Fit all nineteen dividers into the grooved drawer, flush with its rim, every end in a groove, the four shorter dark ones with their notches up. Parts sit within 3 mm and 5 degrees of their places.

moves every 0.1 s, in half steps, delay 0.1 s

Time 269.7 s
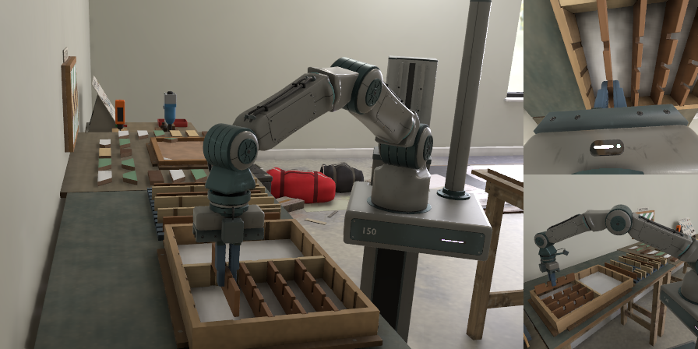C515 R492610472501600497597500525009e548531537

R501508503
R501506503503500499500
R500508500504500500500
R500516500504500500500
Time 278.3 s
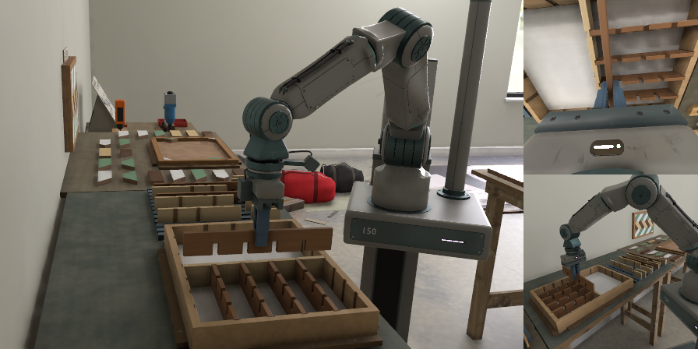C515 R506602496499600500525500403009e572508543

R530508395
R527514407499500502500
R522520425
R511522456
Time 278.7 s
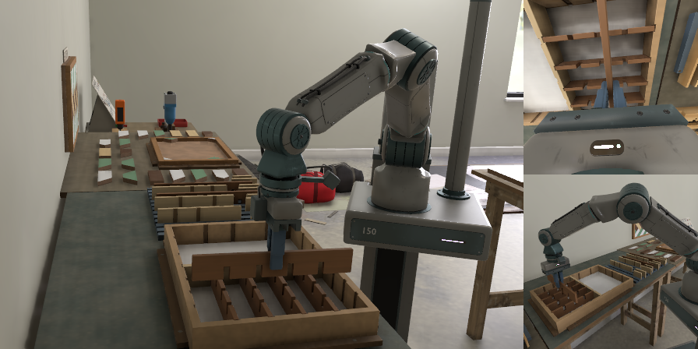C515 R512604475499600500525500403009e572518534

R503522483
R499514497
hold
hold
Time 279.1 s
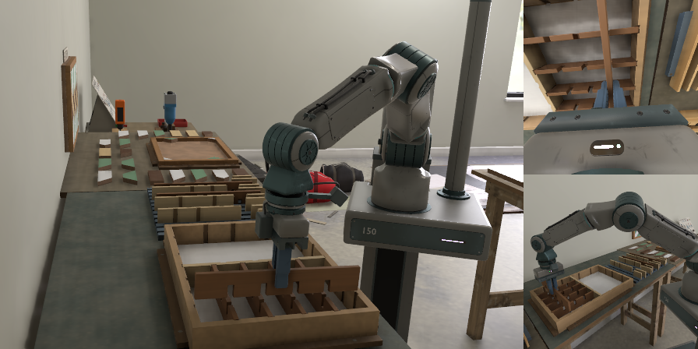C515 R514608469499600500525500403009e572523531

hold
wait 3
R500506500
R500512500
R500516500503500499500
